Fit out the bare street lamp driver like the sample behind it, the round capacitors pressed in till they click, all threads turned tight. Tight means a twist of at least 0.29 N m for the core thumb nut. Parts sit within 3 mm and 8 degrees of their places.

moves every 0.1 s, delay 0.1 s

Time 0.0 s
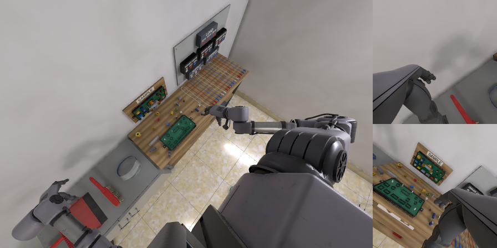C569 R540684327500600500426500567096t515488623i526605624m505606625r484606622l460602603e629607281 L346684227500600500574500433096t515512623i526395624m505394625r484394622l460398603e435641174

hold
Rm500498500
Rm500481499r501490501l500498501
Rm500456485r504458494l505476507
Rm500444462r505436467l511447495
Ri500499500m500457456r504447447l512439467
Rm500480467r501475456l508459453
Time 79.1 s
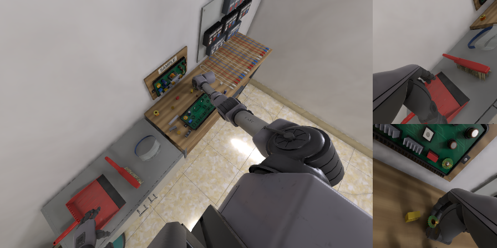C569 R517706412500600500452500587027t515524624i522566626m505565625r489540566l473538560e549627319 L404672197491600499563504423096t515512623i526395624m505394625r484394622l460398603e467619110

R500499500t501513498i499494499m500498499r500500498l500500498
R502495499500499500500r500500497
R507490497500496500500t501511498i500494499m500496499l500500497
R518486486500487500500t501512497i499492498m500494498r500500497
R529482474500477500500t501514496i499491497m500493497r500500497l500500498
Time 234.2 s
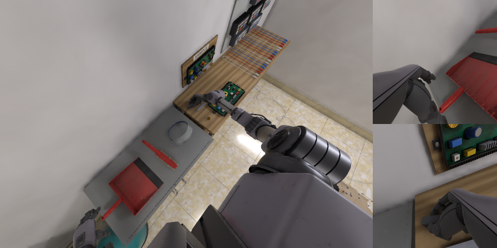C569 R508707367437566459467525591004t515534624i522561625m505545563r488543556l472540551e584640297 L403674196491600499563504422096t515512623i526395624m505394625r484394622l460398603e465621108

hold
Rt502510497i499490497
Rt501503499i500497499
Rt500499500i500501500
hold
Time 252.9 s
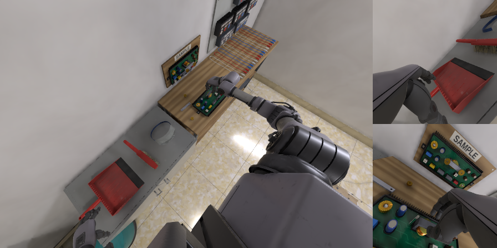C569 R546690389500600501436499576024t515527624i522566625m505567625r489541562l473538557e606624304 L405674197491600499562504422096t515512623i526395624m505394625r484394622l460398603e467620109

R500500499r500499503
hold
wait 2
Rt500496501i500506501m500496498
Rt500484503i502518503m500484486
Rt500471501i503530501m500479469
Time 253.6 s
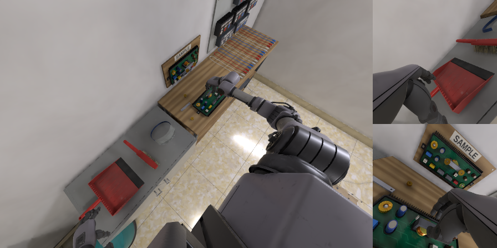C569 R546690389500600501435499576025t515527624i522568626m505566625r489540566l473537559e606624304 L405674197491600499562504422096t515512623i526395624m505394625r484394622l460398603e467620109

Rt500466498i503531498m500481459
Rt500475496i502521496m500491467
Rm500499481
Rm500500491
Ri500501500m500501495
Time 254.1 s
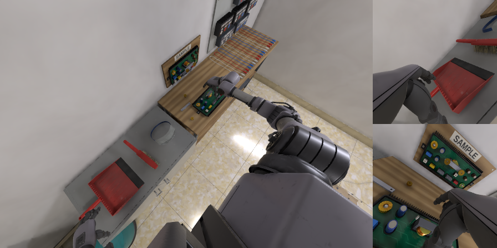C569 R546690389500600501435499576069t515490623i526604625m505543579r489540566l473537559e606624304 L405674197491600499562504422096t515512623i526395624m505394625r484394622l460398603e467620109

Rt501499500
Rm500500499
hold
hold
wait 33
R495501498t500509502i500498501
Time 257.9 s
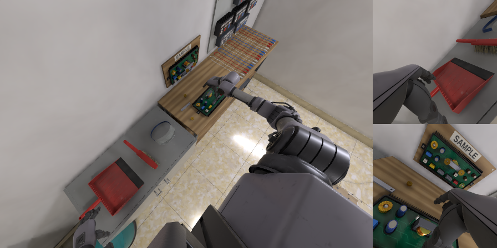C569 R546690389500600501435499576072t515488623i526605625m505543574r489540566l473537559e606624304 L405674197491600499562504422096t515512623i526395624m505394625r484394622l460398603e467620109

R489503495500501500500t500512502i500494501
R483505492500502500500t500514501i499491501
R481506491500502500500t500512496i499490500
R480507490500502500500t500511492i499490499
R480507490500503500500t500510488i499490494
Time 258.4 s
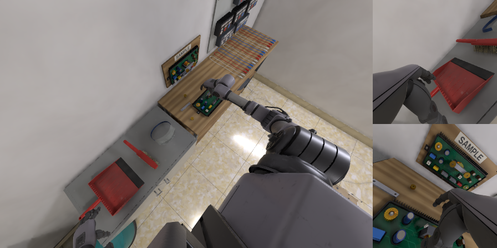C569 R539692386500600501437499578049t516505623i525594626m505543574r489540566l473537559e601630301 L405674197491600499562504422096t515512623i526395624m505394625r484394622l460398603e467620109

R479507490t500510487i499490489
R479506490500502500500t500510491i500490486
R480507491499502500500t500511495i500490489
R480507490499503500500t500509498i499490494
R479507490500503500500i499490498
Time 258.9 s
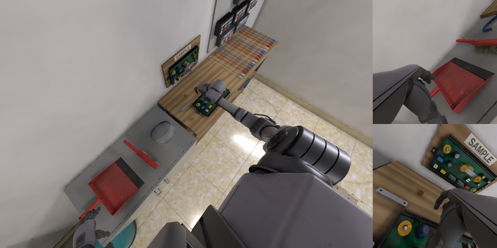C569 R528696381500600500441500581024t516521608i524576610m505543574r489540566l473537559e591638296 L405674197491600499562504422096t515512623i526395624m505394625r484394622l460398603e467620109

R478506490t500503500i500495500
R480506490500502500500i500496500
R480507490500502500500
R479507490500503500500t500499500i500499500
R479507490t500500499i500496499m500500499r500500499
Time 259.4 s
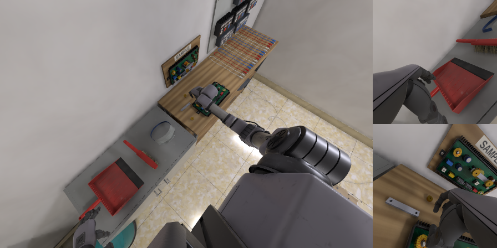C569 R517700375500600500444500583016t516525608i523568609m505543574r489540566l473537559e580645290 L405674197491600499562504422096t515512623i526395624m505394625r484394622l460398603e467620109

R479506490500502500500t500498500i500499500m500501500r500501500
R480506490500502500500t500501500i500498500m500501500
R480507490500503500500i500502501m500500501r500500501
R481507491t500501500
R485508493500502500500
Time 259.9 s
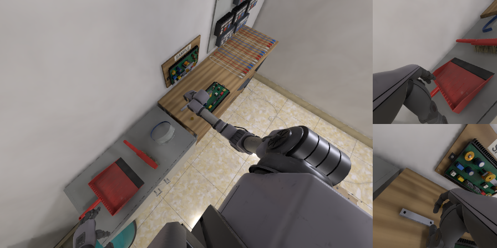C569 R506703370500600500448500585015t516525608i523567610m505544574r489540566l473537559e568649285 L405674197491600499562504422096t515512623i526395624m505394625r484394622l460398603e467620109

R491509495
R496506498
hold
R500500501
hold
R500502499t500501500i500498499
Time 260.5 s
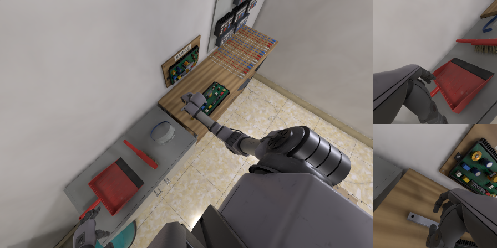C569 R503706369500600500449500586015t516525608i523568610m505544575r489540566l473537559e563650282 L405674197491600499562504422096t515512623i526395624m505394625r484394622l460398603e467620109

R499509499t500505500i500495499
R497516498
R496517498i500495500
R497513498i500496500
Ri500496500
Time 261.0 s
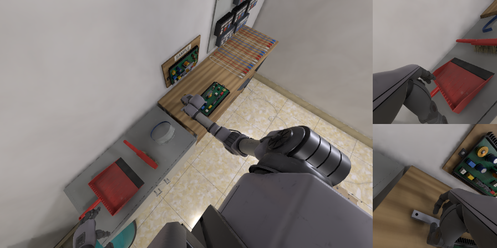C569 R502711368500600500449500586009t516530608i522563609m505544575r489540566l473537559e561650282 L405674197491600499562504422096t515512623i526395624m505394625r484394622l460398603e467620109

R500501500t500502500i500496500
Rt500503500i500496500
R500500500t500499500i500500501
Rt500502499i500498499m500500499r500500499
Rt501505498i500496497m500500497r500500497l500501498
Rt501507497i500493496l500500497
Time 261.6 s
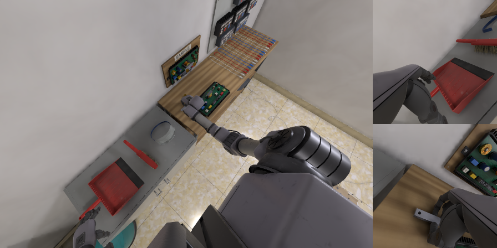C569 R501713368500600500449500586006t516531608i522559610m505544574r489540566l473537559e560650281 L405674197491600499562504422096t515512623i526395624m505394625r484394622l460398603e467620109

Rm500500497r500500497
Rt501507498i500493497m500500497r500500497l500500498
R500499500m500500497r500500497l500500498
R503492502m500500497r500500497l500500498
R508483504m500500497r500500497l500500498
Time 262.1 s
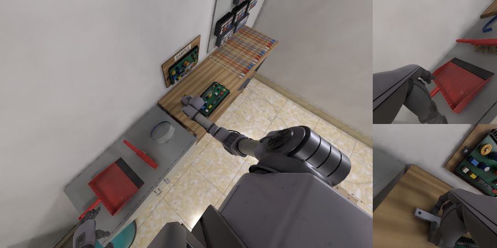C569 R501712368500600500449500586004t516532608i522558610m505544569r489540561l473537555e560650281 L405674197491600499562504422096t515512623i526395624m505394625r484394622l460398603e467620109

R518469510500499500500
R529459515499498500500m500500497r500501497l500501498
R538456520499498500500t501508497i500492496m500500497
R543463522500498500500
R549478525500497500500m500501498r500501499l500501499
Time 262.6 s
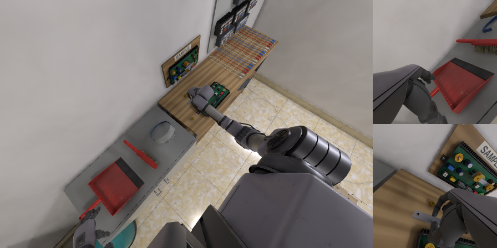C569 R515694375500600500447500585003t515532608i522557610m505544565r488541557l473538552e575647288 L405674197491600499562504422096t515512623i526395624m505394625r484394622l460398603e467620109

R555492528499497500500
R558498530500497500500
R555500528500498500500m500500499r500501499l500501499
R542504521500499500500
R524507512500499500500
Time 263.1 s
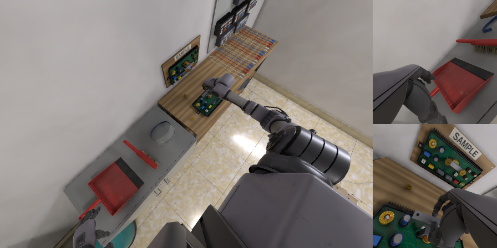C569 R543691389500600500443500582004t515532609i522557610m505545563r488542556l472540551e601630301 L405674197491600499562504422096t515512623i526395624m505394625r484394622l460398603e467620109

R509505504
R502502501
hold
hold
R500501500
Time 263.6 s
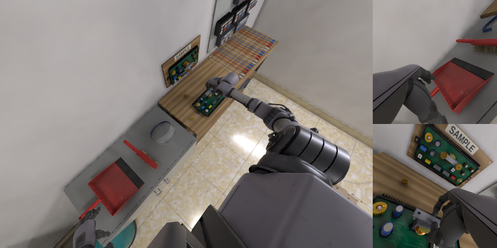C569 R547693391500600500443500582004t515532609i522557610m505545563r488543556l472540551e603627303 L405674197491600499562504422096t515512623i526395624m505394625r484394622l460398603e467620109

R500502500501498501500
R500504500502497502500
R500504499502497501500
R499503498
hold
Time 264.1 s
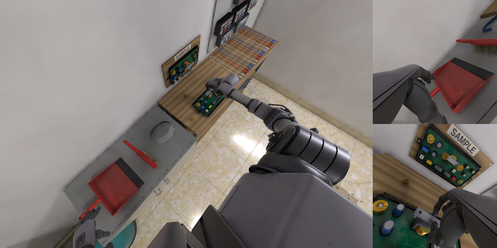C569 R547694391498600502440497580004t515532609i522557610m505545563r488543556l472540551e604627303 L405674197491600499562504422096t515512623i526395624m505394625r484394622l460398603e467620109

R500501498
R501502499
R501502500
R500503501
R499503501
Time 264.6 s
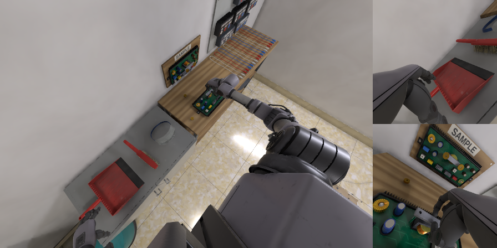C569 R547695390498600502440498580004t515532609i522557610m505545563r488543556l472540551e604627303 L405674197491600499562504422096t515512623i526395624m505394625r484394622l460398603e467620109

R499503500
hold
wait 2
R500502500
R500505501
R500506501
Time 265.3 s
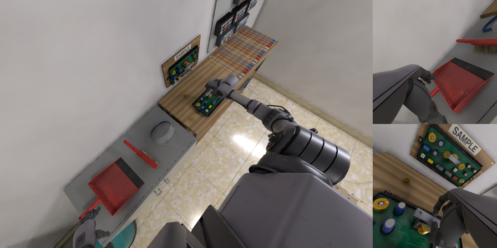C569 R547696390498600502440497580004t515532609i522557609m505545563r488543556l472540551e603628302 L405674197491600499562504422096t515512623i526395624m505394625r484394622l460398603e467620109

R500505502
R499504501
R499504499
R500504498
R501504497
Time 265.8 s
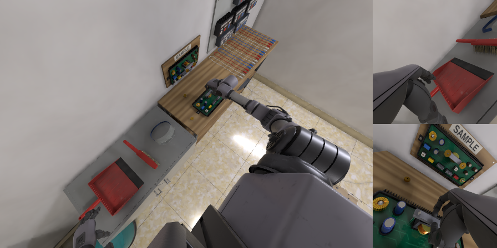C569 R547697391498600502440497580004t515531608i522556609m505545563r488543556l472540551e601629302 L405674197491600499562504422096t515512623i526395624m505394625r484394622l460398603e467620109

R502504498
R502504499
R501505500
R500506499
R500506499
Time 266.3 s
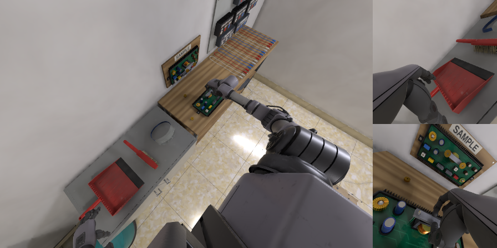C569 R547697391498600502440497580004t515531608i522556609m505545563r488543556l472540551e602629302 L405674197491600499562504422096t515512623i526395624m505394625r484394622l460398603e467620109

hold
hold
R500502499t503510497
R500497500
R500490500500500500500
R499484500
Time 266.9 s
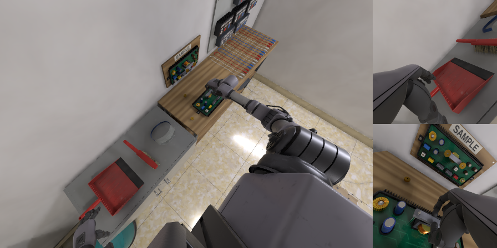C569 R547696391498600502440498580004t515532609i522557609m505545563r488543556l472540551e602629302 L405674197491600499562504422096t515512623i526395624m505394625r484394622l460398603e467620109

R499487501
hold
hold
R500500500
hold
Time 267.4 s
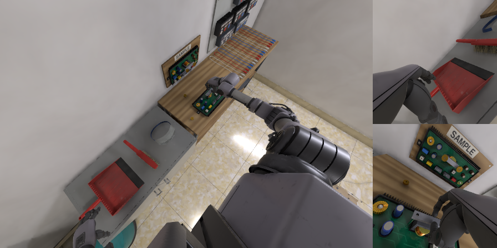C569 R547692391498600502439497579004t515532609i522557609m505545563r488543556l472540551e604626303 L405674197491600499562504422096t515512623i526395624m505394625r484394622l460398603e467620109

R500499502496501498500
R500499503492501496500
R500498505489501495500
R501498504490501495500
R500500503494501496500
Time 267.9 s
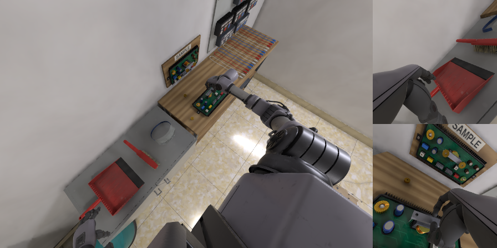C569 R547692391504600491441510580000t517535607i521553608m505545563r488543556l472540551e601626306 L405674197491600499562504422096t515512623i526395624m505394625r484394622l460398603e467620109

R500505500t499504499i500497499
R500506498t498497503i500502504m500499512r500497511l501498509
Rt498500503i500499504
R500500501500500500500t499502502i500499502
Rt500504501l500500502
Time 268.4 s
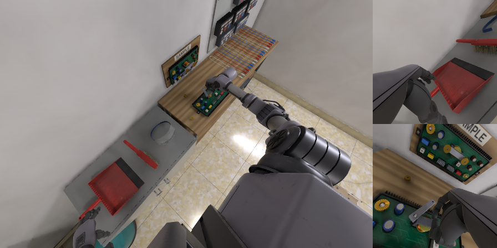C569 R547693391506599487441514580000t516538608i521551610m505543573r489540565l473538559e597627308 L405674197491600499562504422096t515512623i526395624m505394625r484394622l460398603e467620109

Rt500501500
Rt501502498i500496498m500500499r500501499l500500499
R500499500m500500497r500500497l500500498
R499497500l500500497
R499496500m500500497r500500497
R500496500m500500497r500500497l500500498
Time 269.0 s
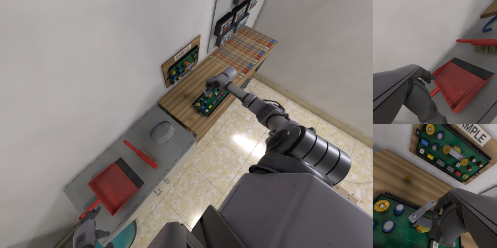C569 R547693391506599487441514580000t515539608i521549609m505544572r489540564l473538557e597627308 L405674197491600499562504422096t515512623i526395624m505394625r484394622l460398603e467620109

Rm500500497r500501498l500501498
Rr500501498
hold
Rm500500499
hold
R500494500501500501500
R501487500502500503500t500502499i500498499
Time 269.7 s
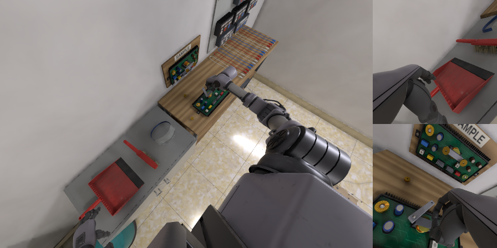C569 R547692391506599487441514580000t515539608i521549609m505544568r488541561l473539555e597627308 L405674197491600499562504422096t515512623i526395624m505394625r484394622l460398603e467620109

R501482500503500504500
R501482500503500505500i500499499
R500487499502500504500
R501494500
R500499500
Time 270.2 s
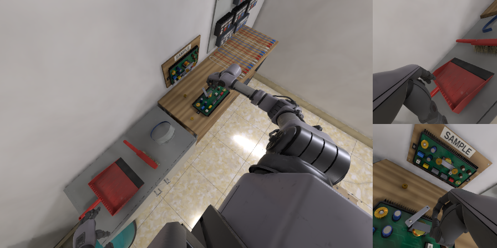C569 R547684391500600492441507580000t515540608i521550609m505544568r488541561l473539555e606620309 L405674197491600499562504422096t515512623i526395624m505394625r484394622l460398603e467620109

Ri500498499
hold
Rt500500502i500502503m500500502
Rt500491509i501516513m500499515
Rt497471517i503534518m500512540r500500502l500500501
Rt500456514i504547512m500543553r500499504l500499503
Rt501459506i504540502m500555541r500499505l500499504
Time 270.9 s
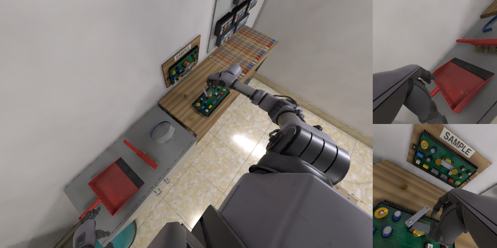C569 R547684391499600491441507580009t514530617i522565622m505542585r488541561l473539555e606620309 L405674197491600499562504422096t515512623i526395624m505394625r484394622l460398603e467620109

Rt502476499m500545518
Rt501489498m500523502r500500502l500500502
Rt500495499m500514500
hold
Rm500506500
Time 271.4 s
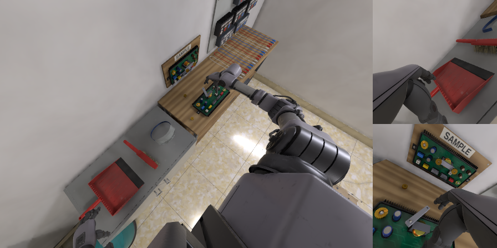C569 R547684391499600491441507580096t515489623i526605625m505600625r489540566l473538559e606620309 L405674197491600499562504422096t515512623i526395624m505394625r484394622l460398603e467620109

hold
hold
B504495500
B513485500
B522475499
B527470499
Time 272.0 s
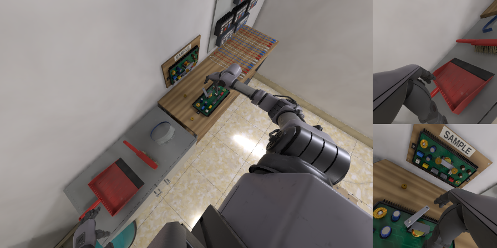C568 R543686393500600491440507580096t515488623i526605625m505606625r489540566l473538559e603621312 L403675197491600498563504422096t515512623i526395624m505394625r484394622l460398603e465622111

B523474499
B514485500
hold
hold
hold
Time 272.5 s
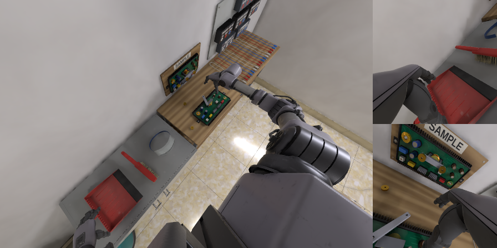C568 R545682394499600491441507580096t515488623i526605625m505606625r489540566l473538559e604618311 L402672199491600499562504422096t515512623i526395624m505394625r484394622l460398603e464619111

hold
hold
hold
R499501499500496500500t500502501i500496501m500498500
R497501498499492501500t500505501i499492501m500494500
